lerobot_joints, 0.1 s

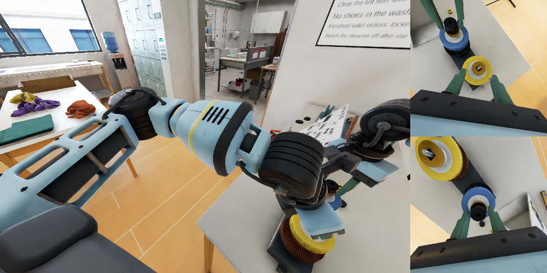R joints 128 37 -96 92 -82 90 -81, 549 -201 987, 1 -1 -100, 71 71 0, 39. L joints 124 11 -90 112 -104 61 41, 414 -128 1005, 23 -51 -83, -91 -42 0, 54. Torso joints 405. Base. Camera 194 35 1325, 73 32 -60, 40 -92 0
{"right_j1.pos": 128.1, "right_j2.pos": 37.3, "right_j3.pos": -96.5, "right_j4.pos": 91.5, "right_j5.pos": -81.6, "right_j6.pos": 90.1, "right_j7.pos": -81.3, "right_grip.pos": 36, "left_j1.pos": 124.3, "left_j2.pos": 10.9, "left_j3.pos": -89.9, "left_j4.pos": 111.8, "left_j5.pos": -104.4, "left_j6.pos": 61.4, "left_j7.pos": 41.3, "left_grip.pos": 49, "t1.pos": 405.1, "forward.pos": 0.0, "left.pos": 0.0, "turn_left.pos": 0.0}

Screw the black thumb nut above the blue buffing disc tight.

{"right_j1.pos": 127.1, "right_j2.pos": 37.4, "right_j3.pos": -94.8, "right_j4.pos": 91.8, "right_j5.pos": -82.8, "right_j6.pos": 91.1, "right_j7.pos": -104.4, "right_grip.pos": 36, "left_j1.pos": 124.3, "left_j2.pos": 10.9, "left_j3.pos": -89.9, "left_j4.pos": 111.8, "left_j5.pos": -104.3, "left_j6.pos": 61.4, "left_j7.pos": 41.2, "left_grip.pos": 49, "t1.pos": 405.3, "forward.pos": -0.1, "left.pos": 0.2, "turn_left.pos": 0.0}
